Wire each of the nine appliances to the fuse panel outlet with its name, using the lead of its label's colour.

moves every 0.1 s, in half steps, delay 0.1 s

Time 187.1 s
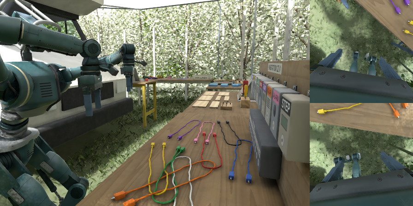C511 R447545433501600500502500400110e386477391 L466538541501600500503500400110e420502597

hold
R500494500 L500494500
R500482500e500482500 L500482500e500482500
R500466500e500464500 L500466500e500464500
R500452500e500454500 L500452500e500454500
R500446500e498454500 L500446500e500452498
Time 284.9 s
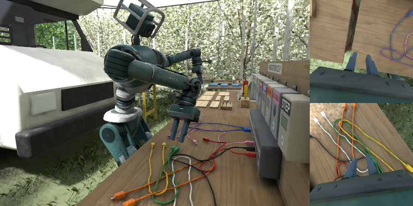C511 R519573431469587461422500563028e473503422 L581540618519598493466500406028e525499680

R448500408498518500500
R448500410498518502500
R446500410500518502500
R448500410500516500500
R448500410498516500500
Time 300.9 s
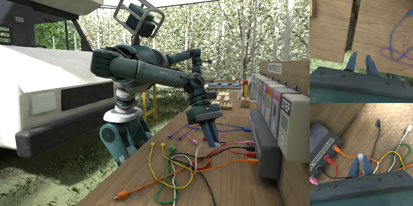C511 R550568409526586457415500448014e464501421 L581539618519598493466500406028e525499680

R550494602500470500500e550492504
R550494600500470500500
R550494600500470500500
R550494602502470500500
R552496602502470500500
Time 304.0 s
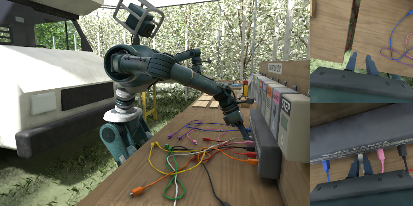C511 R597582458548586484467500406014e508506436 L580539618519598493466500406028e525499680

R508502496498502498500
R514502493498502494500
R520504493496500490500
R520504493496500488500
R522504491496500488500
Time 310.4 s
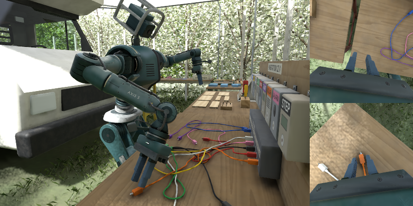C511 R488591387460586470439499579028e447506423 L581539618519598493466500406028e525499680

R500528500e514500495
hold
hold
R500504500502500498472
hold
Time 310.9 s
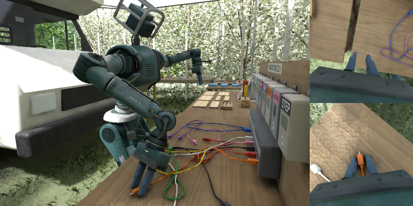C511 R488594387460586469439500579028e449505422 L581540618519598493466500406028e525499680

R500504500500500500500
hold
hold
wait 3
R504484500500496500500
R510464502500490500500
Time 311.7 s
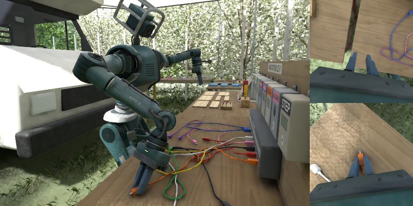C511 R488594387460586469439500579014e449506422 L581540618519598493466500406028e525499680

R526446507500474500500
R542440510498458500500
R557444516498450500500
R563450518500450500500
R567454519500450502500
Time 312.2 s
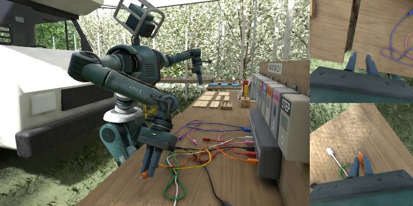C511 R498580390473586458416500555014e444504423 L581540618519598493466500406028e525499680

R569458521498450500500
R571460523498450500500
R571460523498450500500
R571460523500450500500
R571460523500450500500
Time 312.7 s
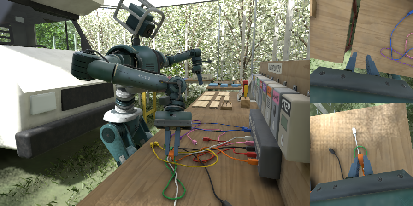C511 R515569395492586449401500515014e446503423 L581540618519598493466500406028e525499680

R571458525498450498500
R571458525498450498500
R569460525500450500500
R569460527500450500500
R571460527498448498500e522484497 Le500502500
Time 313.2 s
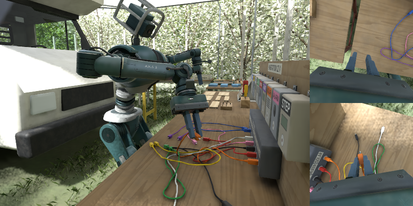C511 R535558402517586451405500468014e451502422 L581540618519598493466500406028e525499680

R571460527498450498500
R571460527500450498500
R571464525500450500500
R575466519500450498500
R579472513498450498500
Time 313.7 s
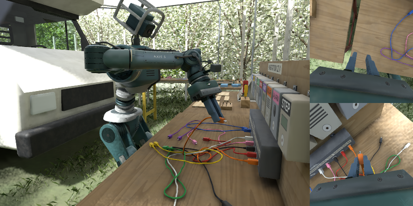C511 R554547410538585464431500428014e458498421 L581540618519598493466500406028e525499680

R574482505498452498500
R568492497500458500500
R552500490500472500500
R534504489498486498500e526492503
R516502491
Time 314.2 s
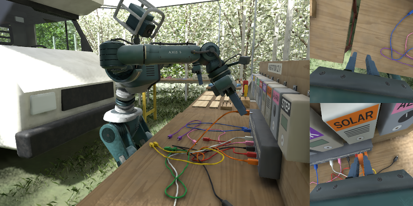C511 R573543411549585481464500407014e470496422 L581540618519598493466500406028e525499680

hold
hold
hold
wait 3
R506498490500500496500
R513496479498500492500
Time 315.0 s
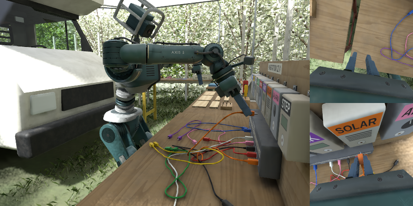C511 R575544410551584481466500406014e472495422 L581540618519598493466500406028e525499680

R519498479498500492500
R521500483498500494500
R520502489
R516504493
R514504495
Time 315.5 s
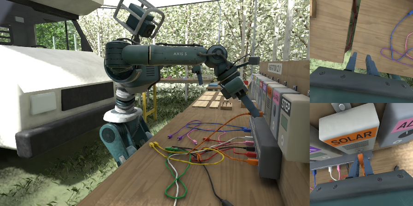C511 R580543405555581480466500406014e474496422 L581540618519598493466500406028e525499680

R514502493
hold
R508502496
R508502496498500498500
hold
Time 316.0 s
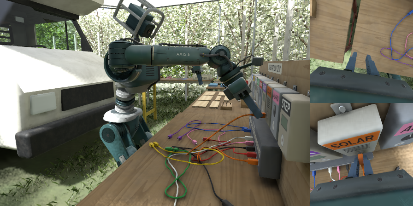C511 R581544405555582481466500406014e476496423 L580539618520598493466500406028e525499680

hold
R514502493498500494500
R520502493498500490500
R522504493496500488500
R520504493496500490500
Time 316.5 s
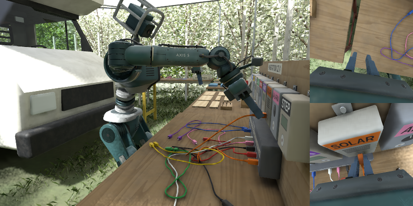C511 R582544405557580480466500406014e476497422 L580539618520598493466500406028e525499680

R518504493498500494500
R518502493500500500500
R518502491502500506500
R518500493504500510500
hold
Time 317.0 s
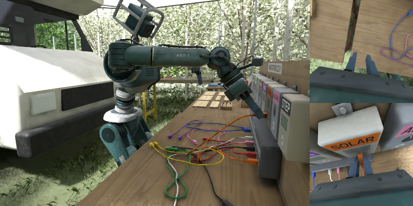C511 R582544405556581480466500406014e477496423 L580539618520598493466500406028e525499680

hold
hold
R508502498
R498500500
R496500502
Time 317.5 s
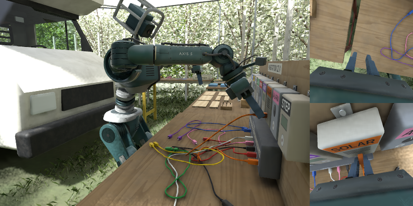C511 R582544405553583481466500406014e478496423 L580540618519598493466500406028e525499680

hold
hold
hold
R498500502500500502514
R500500500
hold
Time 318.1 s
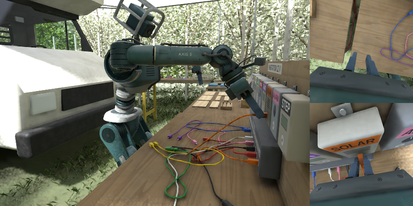C511 R582544405554582480466500406014e477496423 L581540618519598493466500406028e525499680

hold
hold
hold
hold
hold
R486486507
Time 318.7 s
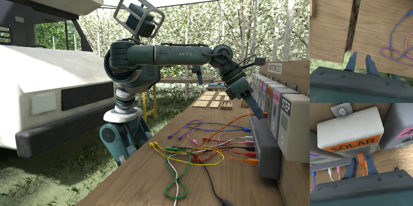C511 R582544405553582481466500406028e478496423 L581540618519598493466500406028e525499680

R470470511
R460460512500510500500
R460456512502522502500
R462458509502530502500e482478501
R464462507502534504500e486482501
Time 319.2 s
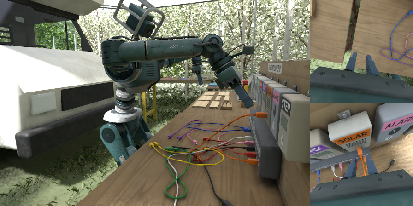C511 R574535407551583475456500410028e471495422 L581540618519598493466500406028e525499680

R466468503502534504500e492490500
R466474495502536504500e498486502
R463488481502536504500e498490502
R465500469502536504500e496498500
R469514463504536504500
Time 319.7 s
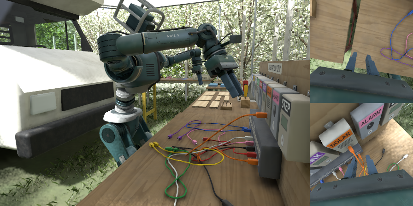C511 R564528405537584462429500430028e468491422 L581540618519598493466500406028e525500680

R473520463504534502500
R475522463502532502500
R479520467502530502500
R485514477502524502500
R491510486502516502500
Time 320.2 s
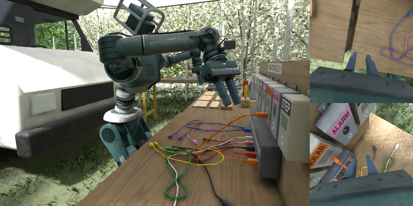C511 R557533396523586455411500454028e469492422 L581540618519598493466500406028e525499680

R496506492
R498502498
hold
hold
hold
B499496500
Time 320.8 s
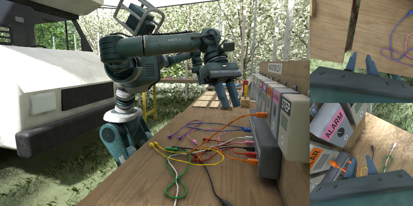C511 R556534394520587454409500459028e469492422 L581540618519598493466500406028e525499680

B499488500
B499480500
B498474499
B498471499
B498469500
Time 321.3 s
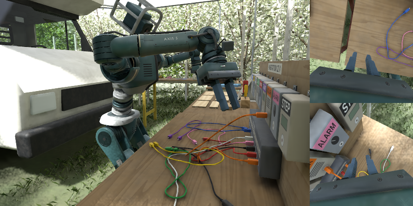C511 R552534386520587454409500459028e466492415 L577540609519598493466500406028e522499673

B498470500
B498472500
R500500500 B499478499
B499485499
B499493500
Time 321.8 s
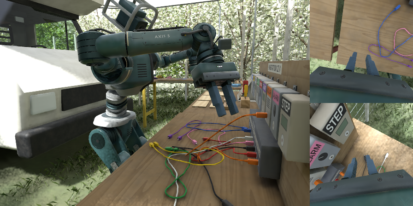C511 R546534372520587455409500459028e460492401 L571539595519598493466500406028e516499659

hold
hold
hold
hold
hold
hold
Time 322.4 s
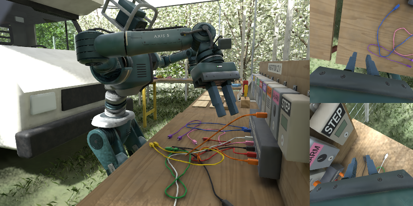C511 R546534371520587454409500459028e459492399 L571540595519598493466500406028e516499657

R500516500
R502538500
R502564498
R504582498
R504592500
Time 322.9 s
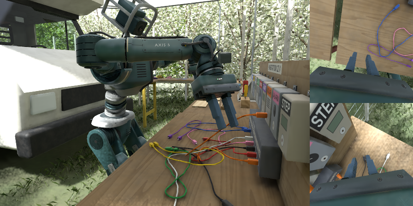C511 R546544371520587454409500459028e460494399 L571540595519598493466500406028e515499657

R504594500
R504594500e518516501
R504592498
R502582498
R500572500
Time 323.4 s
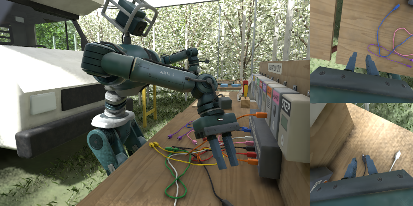C511 R547570371520587454409500459028e463500399 L571540595519598493466500406028e516500657

R500554500
R502532502
R500514500
R498504500
hold
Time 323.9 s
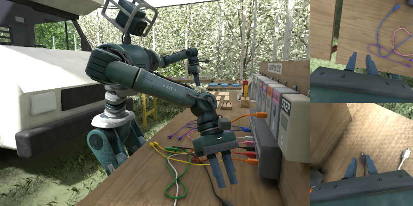C511 R547580371521586454409500459028e466504399 L571540595519598493466500406028e516500657

R500500500
hold
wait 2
R500536498500504500500
R498570496
R498570498500502500500
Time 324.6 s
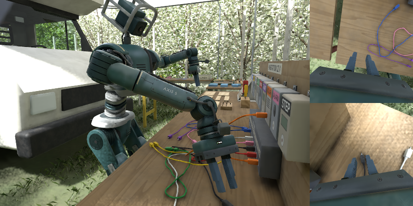C511 R547586370520587454408500460028e467505400 L571540595519598493466500406028e516500657

R498550500
R500526500
R500508500e508498502
hold
R500506500502500500472
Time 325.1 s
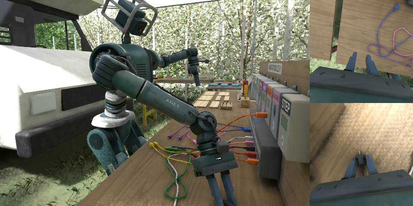C511 R547594370520586453408500461028e471509401 L571539595519598493466500406028e515499657

hold
hold
hold
hold
hold
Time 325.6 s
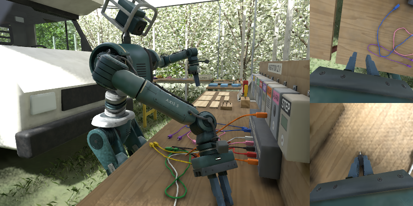C511 R547594370519587454408499461014e471509401 L571540595519598493466500406028e515499657

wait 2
R504486502
R504464500500494498500
R502438494500482500500
R498424492500470500500
R498418490500466500500
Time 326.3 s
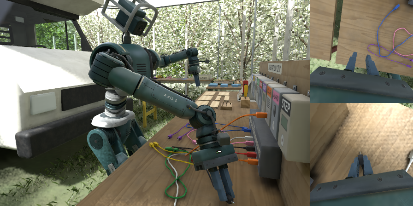C511 R547587370522587455411500455014e467506400 L571540595519598493466500406028e515499657

R498418490500464500500
R498420488498464500500
R498420488498464498500
R497420486500464498500
R499420484500464500500e476482501 Le500502500
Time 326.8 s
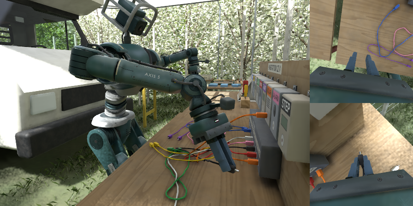C511 R547565367536586465430500428014e454501398 L571540595519598493466500406028e515499657

R505422482498464500500
R515426479498464500500
R531446473500466500500
R545466472500470500500
R541488478498482500500
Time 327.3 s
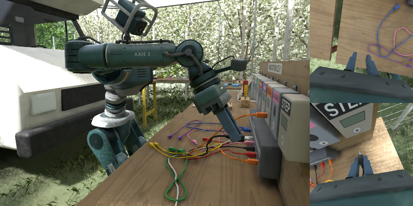C511 R550545362546586479458501409014e453497398 L571539595519598493466500406028e515499657

R531500485498492500500
R516504491
hold
hold
hold
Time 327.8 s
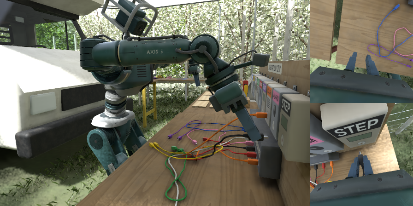C511 R557544358548586483466500406014e462497399 L571540595519598493466500406028e515499657

hold
R504498494
R508496488
R509496486
R511496484
R513498485498500498500
